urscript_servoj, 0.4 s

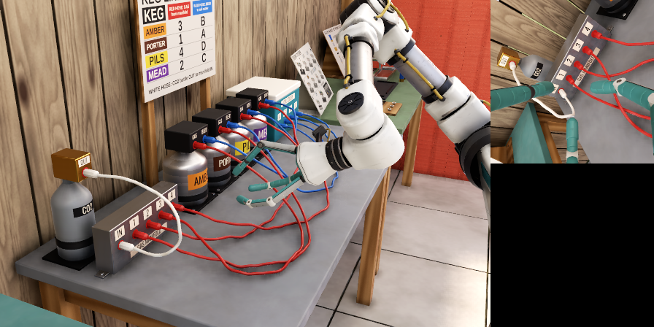R joints 150 5 -106 114 -109 92 119, 607 44 210, 86 -19 -47, -46 10 -88, 50, tips 0 -32 200, 27 16 200, -27 16 199. Torso joints 157. Base. Camera 403 973 643, 20 -91 -37, -98 -21 0
servoj([2.6203, 0.0942, -1.8512, 1.9952, -1.8998, 1.6064, 2.0729])
rq_move(182)
set_thumb([0.000, -0.032, 0.200])
set_index([0.027, 0.016, 0.200])
set_middle([-0.027, 0.016, 0.199])
set_torso([0.157])
set_base([0.000, 0.000, 0.0000])

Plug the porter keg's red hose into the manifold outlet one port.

servoj([2.6278, 0.0972, -1.8428, 1.9903, -1.8905, 1.6110, 2.0610])
set_thumb([0.000, -0.031, 0.199])
set_index([0.028, 0.016, 0.200])
set_middle([-0.028, 0.016, 0.200])
